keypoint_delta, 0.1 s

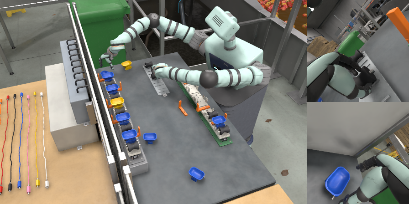R -314 981 1394, 0 100 0, -89 0 46, 75, tips 12 -6 104, 17 81 107, 3 84 106. L -7 1024 1353, -10 95 29, 31 31 -90, 37, tips 13 -15 104, 18 -64 105, 4 -64 105. Base. Camera 1904, -1 68 73, 100 2 0

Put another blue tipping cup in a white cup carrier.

R499500499505500499497501503i500503498m500500500 L500500500497498506502502494t500495500i500505500m500505500 B500500500
